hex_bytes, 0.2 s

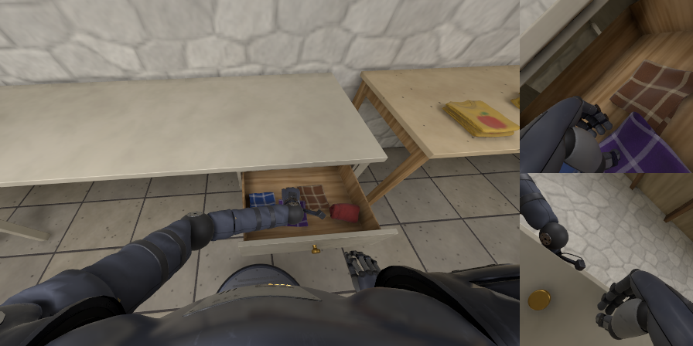R 299 639 101, -7 50 86, -5 -87 50, 3, tips 15 38 124, 21 56 125, 4 56 126, -12 57 122, -28 59 109. L 149 735 353, 3 99 15, -17 15 -97, 31, tips 15 -24 124, 21 -70 125, 4 -70 125, -13 -70 122, -28 -73 109. Base. Head -5 55. Camera 1355, 0 82 57, 100 0 0

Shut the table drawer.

800800800800800800F6F8008008008008008008008008008008008008008008007DE7877F3850816836A94800800800800800800800800800800800800800800800800800800800800
